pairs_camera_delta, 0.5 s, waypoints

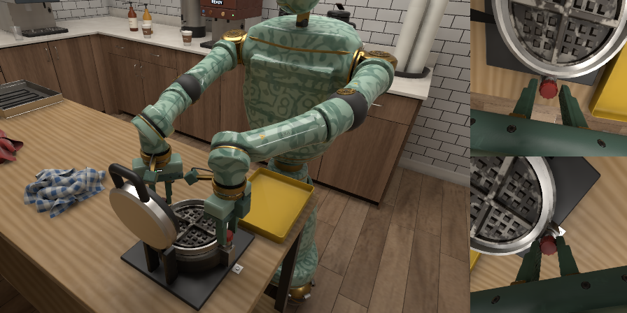R -186 110 752, -4 85 53, -95 13 -28, 23. L -18 172 666, -4 85 53, 54 -42 72, 33. Base. Camera 604, 4 -85 -53

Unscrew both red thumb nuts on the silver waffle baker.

R: position x=+0 y=+0 z=+0 rotation rx=-1.9 ry=+42.3 rz=+26.5 grip=+10 | L: position x=-1 y=+0 z=+0 rotation rx=-2.3 ry=+42.2 rz=+26.3 | base forward=+0 left=+0 turn_left=+0.0
